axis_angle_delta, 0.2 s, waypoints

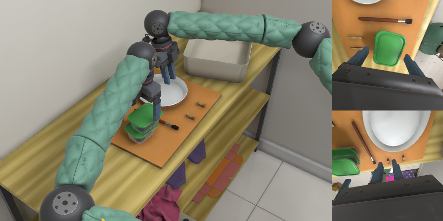R 876 -72 151, -22 -7 -97, 29 -96 0, 25. L 822 85 133, 0 0 -100, -99 -12 0, 98. Camera 73 632 972, 56 -48 -67, -65 -76 0

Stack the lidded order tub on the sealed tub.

right position: -1.9 -4.7 2.3; rotation: 0.52 0.79 -0.33 0.4
left position: 0.0 0.0 0.0; rotation: -0.26 0.24 -0.94 0.1
